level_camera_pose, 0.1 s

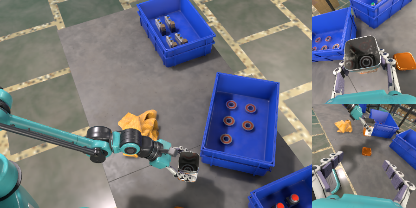R -56 959 141, 27 52 81, 94 2 -33, 116. L 71 1036 454, 76 65 -7, -12 4 -99, 68. Camera 2035, -4 82 57, 100 5 0
R486740285527552581594502467116 L518759364576565493488504401068

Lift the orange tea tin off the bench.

R486740285527553581594502467116 L521743363574567498480520404060
